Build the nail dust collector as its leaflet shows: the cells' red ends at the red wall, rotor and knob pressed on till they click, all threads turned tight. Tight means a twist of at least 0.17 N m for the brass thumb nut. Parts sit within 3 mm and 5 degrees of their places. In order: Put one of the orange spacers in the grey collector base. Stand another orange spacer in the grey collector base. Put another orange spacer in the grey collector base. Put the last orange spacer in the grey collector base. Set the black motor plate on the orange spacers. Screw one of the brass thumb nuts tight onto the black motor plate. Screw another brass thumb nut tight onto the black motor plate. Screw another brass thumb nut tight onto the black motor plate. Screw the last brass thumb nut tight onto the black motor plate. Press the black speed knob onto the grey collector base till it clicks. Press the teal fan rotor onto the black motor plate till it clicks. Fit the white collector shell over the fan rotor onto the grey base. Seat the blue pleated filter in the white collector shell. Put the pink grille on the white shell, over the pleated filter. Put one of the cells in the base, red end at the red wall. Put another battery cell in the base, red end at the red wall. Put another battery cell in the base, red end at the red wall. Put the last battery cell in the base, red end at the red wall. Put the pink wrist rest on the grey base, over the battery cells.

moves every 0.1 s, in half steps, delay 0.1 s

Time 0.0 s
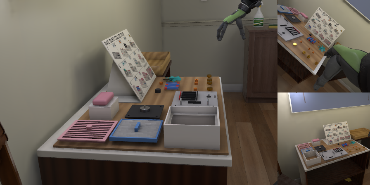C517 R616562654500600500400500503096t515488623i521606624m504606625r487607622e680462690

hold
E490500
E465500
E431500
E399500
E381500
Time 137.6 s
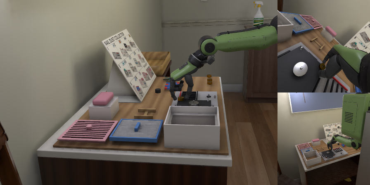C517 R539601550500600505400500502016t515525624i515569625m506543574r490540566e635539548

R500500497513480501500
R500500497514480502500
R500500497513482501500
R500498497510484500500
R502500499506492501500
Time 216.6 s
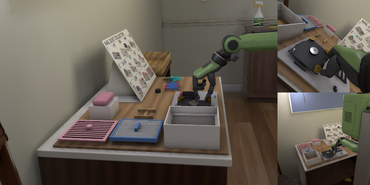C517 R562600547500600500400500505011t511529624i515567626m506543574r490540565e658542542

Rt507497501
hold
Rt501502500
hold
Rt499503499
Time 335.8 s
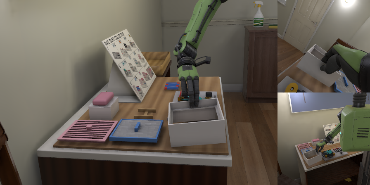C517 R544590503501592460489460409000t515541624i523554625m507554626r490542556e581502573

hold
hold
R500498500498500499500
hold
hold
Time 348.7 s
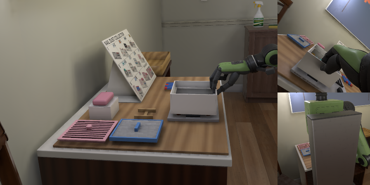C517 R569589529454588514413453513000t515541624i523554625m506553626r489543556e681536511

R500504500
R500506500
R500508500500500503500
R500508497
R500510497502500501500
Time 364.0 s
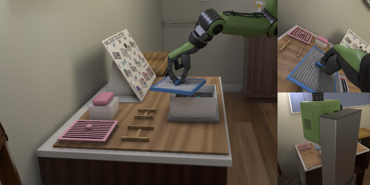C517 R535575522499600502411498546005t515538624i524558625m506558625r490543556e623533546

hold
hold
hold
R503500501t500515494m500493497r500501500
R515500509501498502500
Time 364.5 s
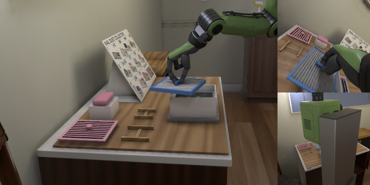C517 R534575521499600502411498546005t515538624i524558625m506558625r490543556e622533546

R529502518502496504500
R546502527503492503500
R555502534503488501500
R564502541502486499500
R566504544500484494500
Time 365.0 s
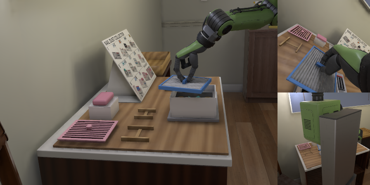C517 R543575527497600503409496541005t515538624i524558625m507558625r490543556e628521558

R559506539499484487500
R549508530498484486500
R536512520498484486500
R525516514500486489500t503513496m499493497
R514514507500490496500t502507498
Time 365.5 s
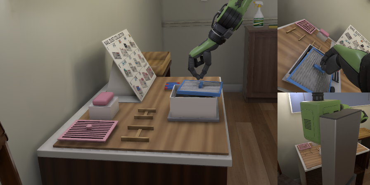C517 R557577536506600503404505527000t514546621i523554623m506554624r490543556e617488577

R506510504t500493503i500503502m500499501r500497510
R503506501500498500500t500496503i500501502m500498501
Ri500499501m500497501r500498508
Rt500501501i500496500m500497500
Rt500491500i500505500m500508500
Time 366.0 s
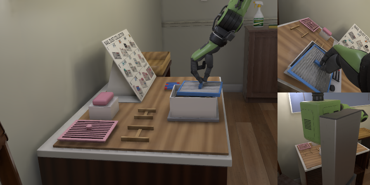C517 R559580537508600503403507522000t515542624i523556625m506553625r490540565e618487577

R500496500t500483500i500514500m500515500
R500492500m500515500
hold
Rm500503500
R502500499500500500500
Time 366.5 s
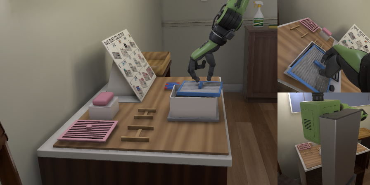C517 R558579537508600503403507522025t515527624i524567625m506567625r490540566e615485578

hold
hold
hold
hold
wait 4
R496502500499504503500
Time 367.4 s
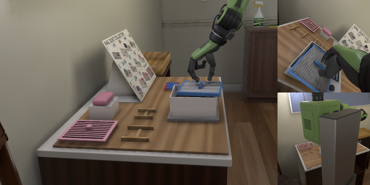C517 R558579537508600503403508522028t515525624i524568625m506568625r490540566e615485578

R489506500498508505500
R488510498497510508500
R489512494496510506500
R491512495
R497512497499502503500
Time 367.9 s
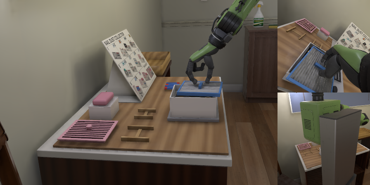C517 R556581536504600500404504529028t515525624i524568625m506568625r490540566e623493575

R497510499
R497508499
R500504500
hold
R500500500
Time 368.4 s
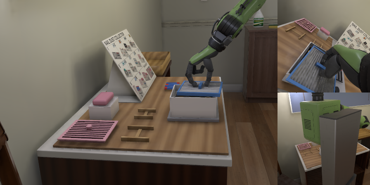C517 R556583536504600500404503529028t515525624i524568625m506568625r490540566e627498573

hold
Rt500505500i500497500m500496500
Rt500506500i500496500m500495500
Rt500506500m500495500
Rt500505500i500496500m500495500
Rt500504500i500496500m500495500
Rt500504500i500496500m500495500
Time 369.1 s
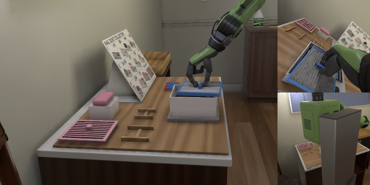C517 R556583536503600500404503529017t515532624i524564625m506562625r490540566e627498573

Rt500504500i500496500m500495500
Rt500505500i500496500m500495500
Rt500500499i500496500m500499500
Rt500499499i500496500m500500499
Rt500503499i499500500m500498499
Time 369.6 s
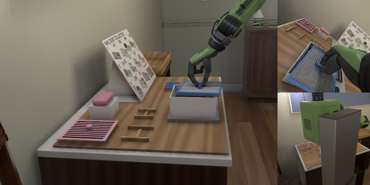C517 R556583536503600500404503529008t515535625i524558625m506557626r490540566e627498573

Rt501511498i499498499m500495498r500500499
Rt501517495i499496498m499492497r500500497
Rt502519493i499493497m499490496
Ri499492497r500500497
Rt501517494r500500497
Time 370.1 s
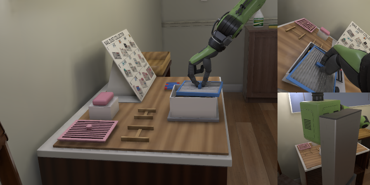C517 R556583536503600500404503529005t515537624i523558625m506557626r490540563e627498573

hold
Rr500500497
hold
Rr500501497
R502496499
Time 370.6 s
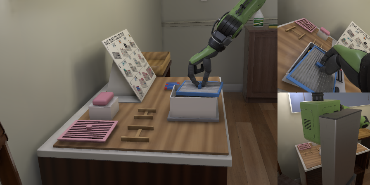C517 R556583536503600500404503529005t515537624i524557625m506556626r490540559e627499573

R501494497500502500500
R500492500m500490495r500501499
R500490500500500500500
R495492498500496500500
R489492494499492503500r500501499
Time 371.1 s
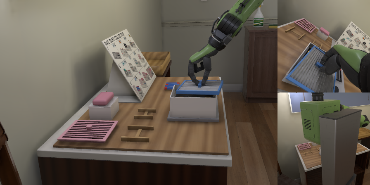C517 R556582536504600500405503530005t515537624i524557625m507556626r490542557e625496574

R486492493499492503500
R488494492501492502500
R491496495501494502500
hold
hold
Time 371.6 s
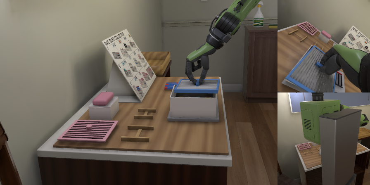C517 R553580534501600500403501523005t516537624i524557625m508556626r490543556e623495574

hold
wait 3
R497500499
R493502499503496501500
R490504497503494503500
R488504498503494503500
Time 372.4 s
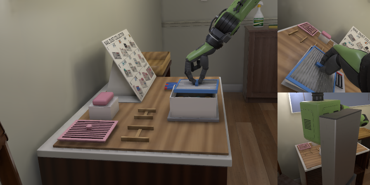C517 R552580534501600500403501522005t516537624i524557625m508556626r490543556e623496574

R489504500503496503500
R491506499503496503500
R493508499501496502500i499493498m498489494
R496508500501496502500
R498508501
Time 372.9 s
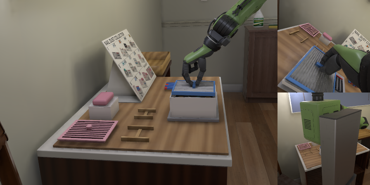C517 R550582534499600503402498518005t516537624i524557625m507556626r490543556e626501572

R499508498
R499510498
R500510500
R500512500
R500512500
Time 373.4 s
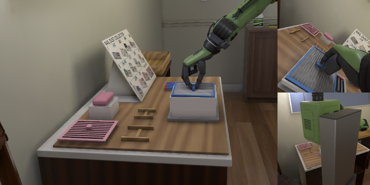C517 R549585534498600503401498517005t515537624i524557625m506556625r490543556e628505569

R500510500
R500510500
R500512500
R500512500
R499510498
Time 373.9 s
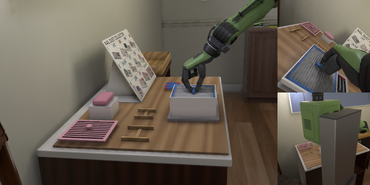C517 R549588534498600503401498517005t515537624i524557625m506556625r490543556e631509567

R499506498
hold
hold
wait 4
R500502500t500511496i499496498m499493496
R500504500t500503499i500499499m500498499
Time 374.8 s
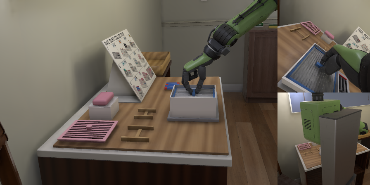C517 R549589534498600503401498517005t515537624i524557625m506556625r490543556e632511565

Rt500499500i500501500m500501500
R498500501t500497500i500502500m500502500
R498496501t500496500i500503500m500503500
R498490501t500495500i500505500m500506500r500500501
R500478500t500489500i500511500m500512500r500498505
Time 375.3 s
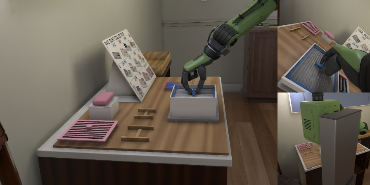C517 R549589534498600503401498517012t515533624i524560625m506560626r490543556e632510565

R498468501500502500500t500491500r500497506
R485460511501508502500r500498507
R468460522504514505500r500499505
R447472539507520508500
R431486552509526511500r500500502
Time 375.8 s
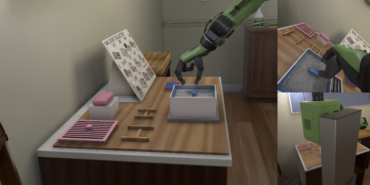C517 R545580538496600505403495524032t515523624i524570625m506571626r490540565e624502571

R424498557509528511500
R421504556508526510500
R419514557507526508500
R422524558504524505500
R429532553503522501500
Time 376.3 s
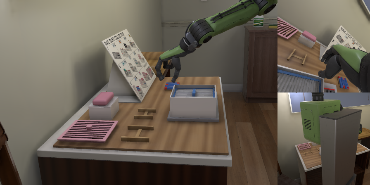C517 R525582553490599514412485546033t515523624i524570625m506571626r490540566e618514564

R439534547502518499500
R453528539500514500500
R465520530500510500500
R482510518
R494502507500502500500
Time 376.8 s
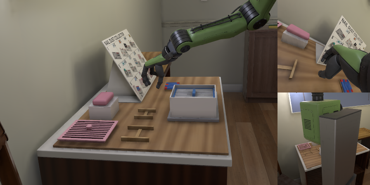C517 R513590562493599515419485557033t515523624i524570625m506571626r490540566e608526553

hold
R500498500
hold
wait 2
R499500503
hold
